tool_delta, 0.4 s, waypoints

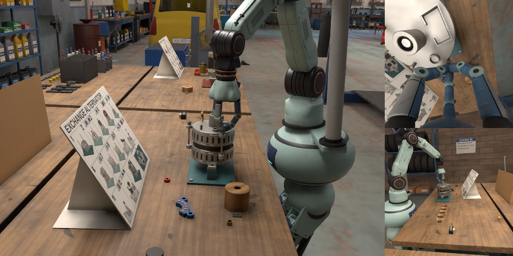R 103 362 1064, 0 100 0, 53 0 -85, 0, tips 0 -6 143, 9 4 144, -6 4 144. Base. Camera 536, 1 32 95, 100 -3 0

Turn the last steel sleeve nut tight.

R500500503500500566524t500520486i472485476m526483476
